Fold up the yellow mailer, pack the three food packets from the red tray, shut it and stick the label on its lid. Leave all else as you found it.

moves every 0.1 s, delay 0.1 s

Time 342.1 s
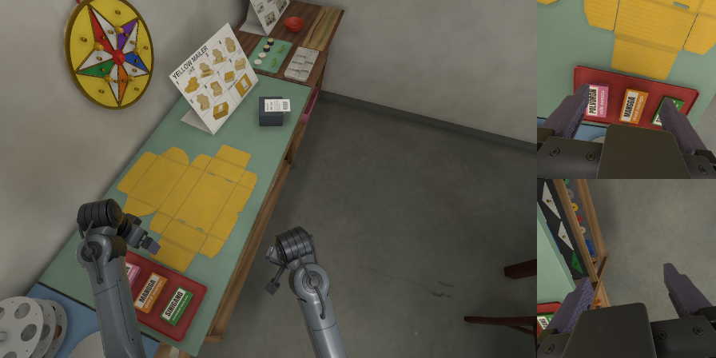C559 R514695290500600500594500465094e540650204 L406691305500600500594500465094e439653223 E521560

hold
R500498500 L500498500
R500492500e500492500 L500492500e500492500
R500485500e500484500 L500485500e500484500
R500479501e500480500 L500479501e500480500
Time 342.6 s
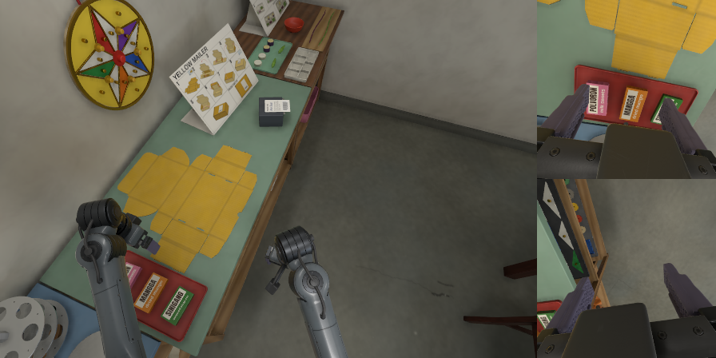C561 R512692287500600500594500466094e539648202 L404688302500600500594500466094e438650220 E521560

R500475500e500480501 L500475500e500480501
R500475500e499480500 L500475500e500480501
R500479500e500480500 L500479500e500480500
R500481500e500480500 L500481500e500480500
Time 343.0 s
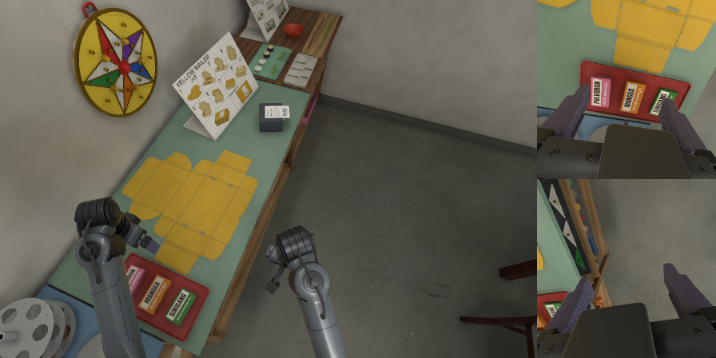C560 R512691290500600500593500464094e537649204 L405687307500600500593500464094e437651224 E521560

R500482500e500480500 L500482500e500480500
R500481500e500480500 L500481500e500480500
R500480500e500480500 L500480499e500480500
R500480500e500480500 L500480500e500480500
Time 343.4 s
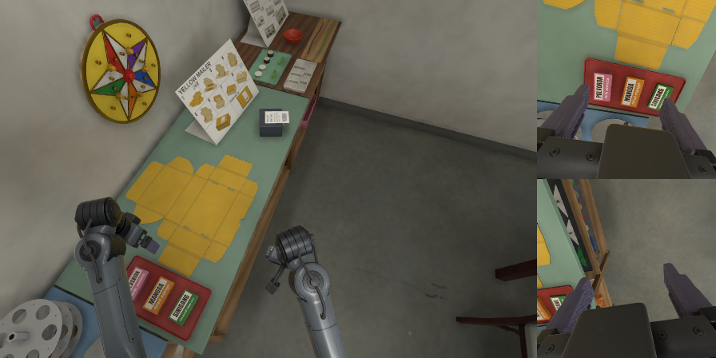C560 R514691293500600500593500464094e539649207 L406687309500600500593500464094e439651227 E521560

R500481500e500480500 L500481500e500480500
R500485500e501480499 L500485500e500480499
R500491500e501485499 L500491500e500484498
hold
